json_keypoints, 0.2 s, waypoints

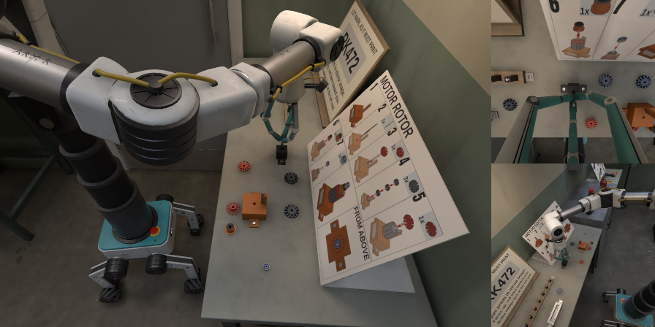R 606 -84 75, 0 0 -100, -63 -78 0, 1, tips 0 -6 199, 6 3 200, -7 4 200. Base. Camera 463 -639 610, 4 66 -75, 100 -9 -3
{"arm": {"points": [605.7, -84.6, 194.6, 612.1, -76.1, 74.6, 599.2, -92.3, 74.6], "thumb": [0.0, -5.5, 198.8], "index": [6.4, 2.9, 199.6], "middle": [-6.8, 3.6, 199.5]}, "base": [0.0, 0.0, 0.000]}

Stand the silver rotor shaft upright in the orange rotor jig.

{"arm": {"points": [605.3, -84.1, 194.8, 612.2, -75.1, 74.8, 598.3, -92.4, 74.8], "thumb": [0.0, 4.6, 194.7], "index": [-8.1, -4.7, 193.0], "middle": [7.6, -3.9, 192.8]}, "base": [0.0, -0.3, 0.000]}
